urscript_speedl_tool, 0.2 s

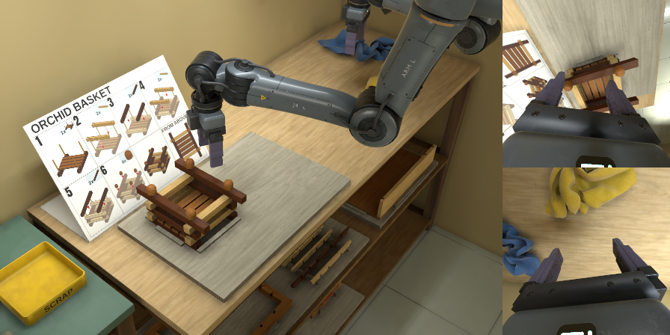R 318 784 1572, 0 100 0, -41 0 -91, 94. L -95 788 1033, 0 100 0, 36 0 -93, 76. Base. Camera 958, 0 63 78, 100 0 0

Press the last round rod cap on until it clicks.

speedl(in_tool([0.000, 0.000, 0.000, 0.00, 0.00, 0.00]), a=5) # right
rq_move(0) # right
speedl(in_tool([0.170, 0.143, -0.071, 0.00, 0.00, 0.00]), a=5) # left
rq_move(1) # left
set_base([0.000, 0.000, 0.00])
